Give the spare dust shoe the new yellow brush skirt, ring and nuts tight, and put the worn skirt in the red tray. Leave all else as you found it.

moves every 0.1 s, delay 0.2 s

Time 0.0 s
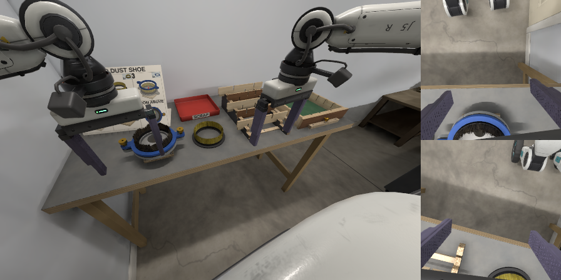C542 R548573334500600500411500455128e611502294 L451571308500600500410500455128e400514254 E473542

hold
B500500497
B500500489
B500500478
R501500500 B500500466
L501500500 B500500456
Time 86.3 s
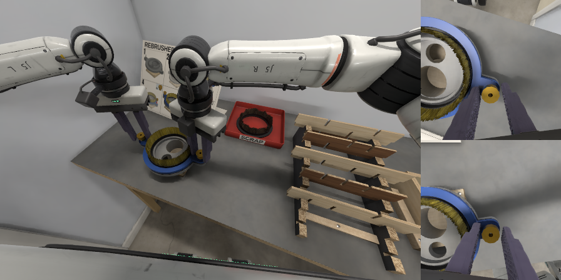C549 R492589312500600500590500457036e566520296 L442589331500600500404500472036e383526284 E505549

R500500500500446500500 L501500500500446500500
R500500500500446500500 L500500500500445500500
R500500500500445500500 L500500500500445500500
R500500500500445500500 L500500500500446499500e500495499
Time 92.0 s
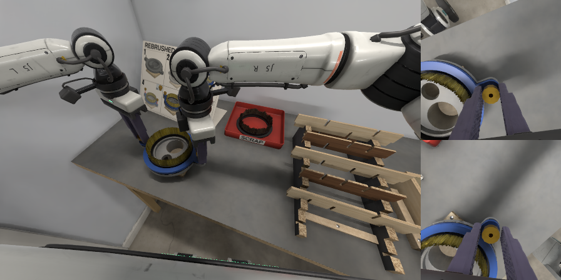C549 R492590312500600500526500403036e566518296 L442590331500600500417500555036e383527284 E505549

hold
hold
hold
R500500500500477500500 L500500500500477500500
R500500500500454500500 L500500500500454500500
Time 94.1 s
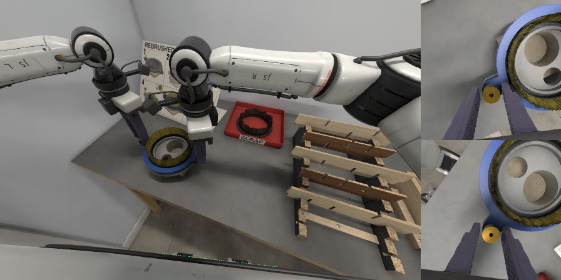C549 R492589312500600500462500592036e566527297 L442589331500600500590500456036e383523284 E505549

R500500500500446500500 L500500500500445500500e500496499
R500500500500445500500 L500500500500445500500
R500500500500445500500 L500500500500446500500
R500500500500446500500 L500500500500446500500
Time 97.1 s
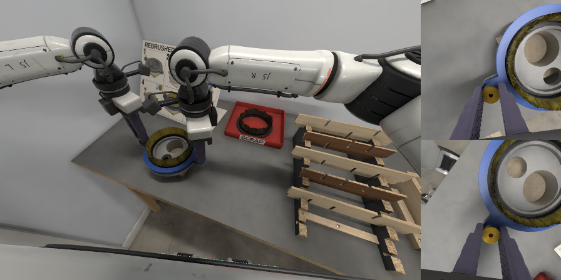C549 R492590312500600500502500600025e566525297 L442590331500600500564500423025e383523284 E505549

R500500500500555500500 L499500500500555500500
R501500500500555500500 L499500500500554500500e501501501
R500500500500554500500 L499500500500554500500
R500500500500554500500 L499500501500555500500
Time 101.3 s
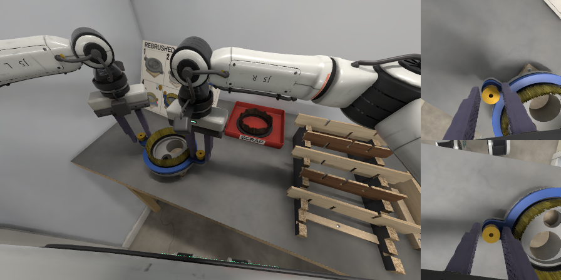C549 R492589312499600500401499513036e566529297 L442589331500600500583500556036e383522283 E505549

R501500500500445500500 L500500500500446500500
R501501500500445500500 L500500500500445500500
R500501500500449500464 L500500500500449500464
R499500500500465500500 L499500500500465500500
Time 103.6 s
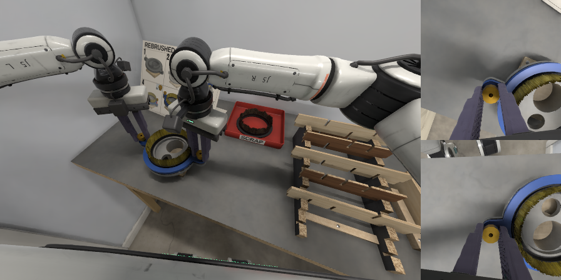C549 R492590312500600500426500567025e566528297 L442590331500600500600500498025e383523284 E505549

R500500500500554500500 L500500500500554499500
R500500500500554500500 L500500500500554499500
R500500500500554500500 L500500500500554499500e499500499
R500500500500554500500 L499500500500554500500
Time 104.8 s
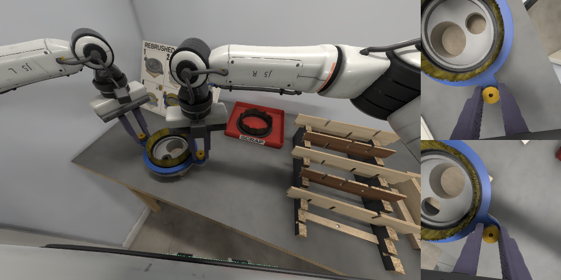C549 R492590312500600500599500484025e566522297 L442590331500600500415500447025e383526284 E505549

R500500500500512500500 L499500501500512500500
hold
hold
R500500500500502500515 L500500500500501501515
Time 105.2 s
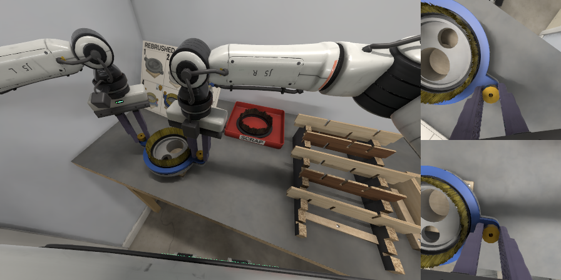C549 R492590312500600500594500467025e566522297 L442590331501600500407500463025e383526284 E505549

hold
hold
hold
L500500500500501500500
hold
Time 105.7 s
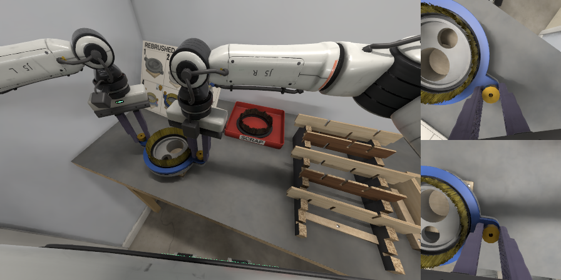C549 R492590312500600500594500466040e566522297 L442590330500600500407500464040e383526284 E505549

R500497500 L500497500
R500483500 L499481500
R502468500500500500540 L498464499500500500540
R510461496 L489457493
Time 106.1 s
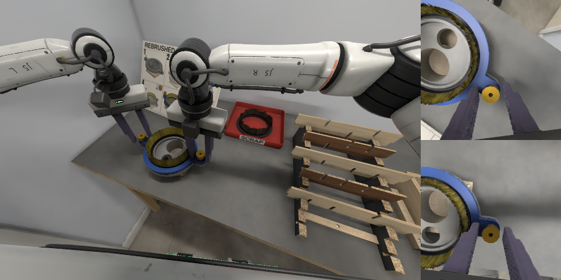C549 R493589312500600500594500465040e566520296 L442588330500600500407500464040e383525284 E505549

R520462492 L480458487e489487484
R531469488 L474467484e486490480
R538478486 L475478485
R537485487 L485489491
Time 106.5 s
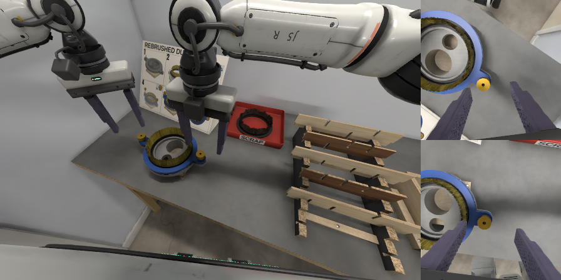C549 R499572309500600501594501465080e574512293 L436570327500600500407501464080e379520278 E505549

R530491489 L495497497
R517496493
R505499498
R500500500
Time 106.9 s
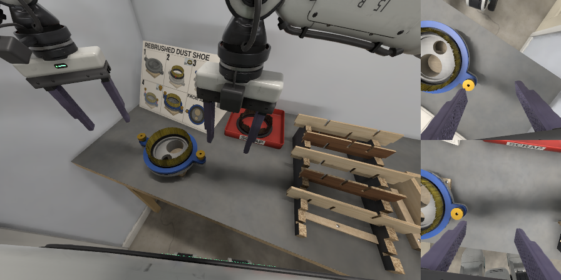C549 R513566304499600501594501465080e586511289 L430566323500600500407500464080e376520275 E505549

hold
hold
hold
hold
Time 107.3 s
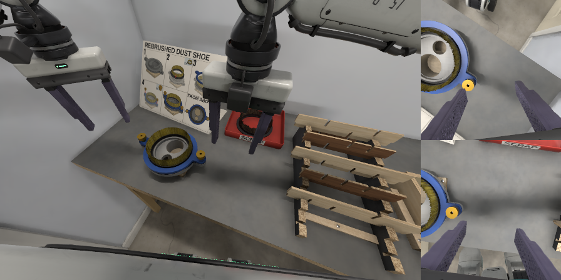C549 R514566304500600500594500465080e586511289 L430566324500600500407500464080e377520275 E505549

hold
hold
hold
hold
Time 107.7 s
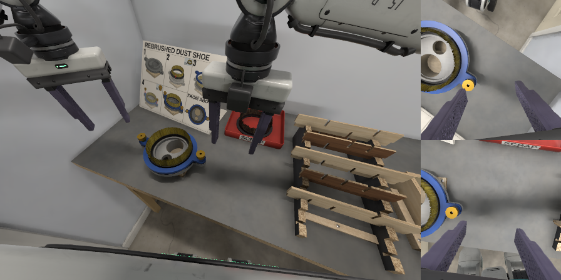C549 R514566304500600500594500465080e586511289 L430566324500600500407500464080e377520275 E505549

hold
hold
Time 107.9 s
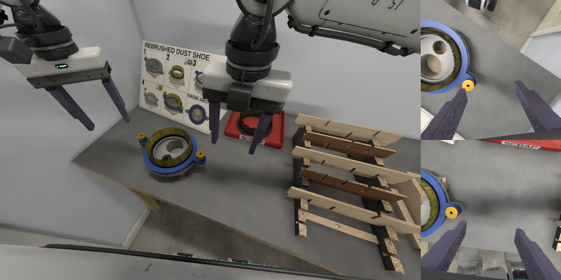C549 R514566304500600500594500465080e586511289 L430566324500600500407500464080e377520275 E505549

hold
hold
hold
hold
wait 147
done
